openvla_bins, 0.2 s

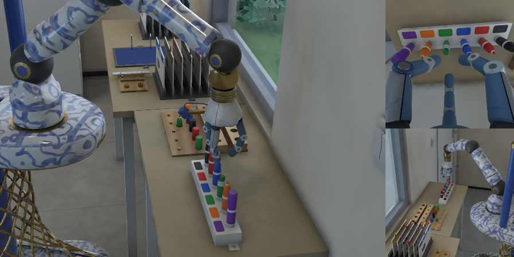R 68 56 1334, 0 86 52, 39 -47 79, 34, tips 0 -25 146, 22 12 147, -22 12 146. Base. Camera 867, 3 -87 -49

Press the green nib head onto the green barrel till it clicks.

119 115 163 128 130 130 62 128 128 128 128 128 128 128 128 128 128 128 128
